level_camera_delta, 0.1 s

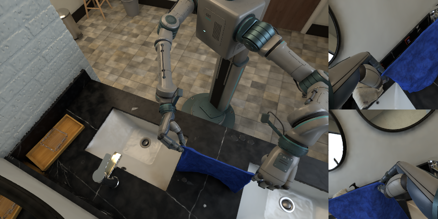R 7 592 189, 62 35 -71, -70 -18 -70, 0, tips 16 41 123, 22 53 121, 4 47 123, -13 48 119, -27 50 106. L 227 587 88, -10 99 -13, 57 16 80, 0, tips 15 -40 123, 20 -52 120, 4 -47 123, -12 -47 120, -28 -50 106. Camera 1643, -8 86 50, 100 9 0

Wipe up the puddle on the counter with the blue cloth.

R506530516503496505500t505538475i497479490m502488493r500501500l500500500 L508530515503502501500t506460474i500520491m502512493r500500500l500500500
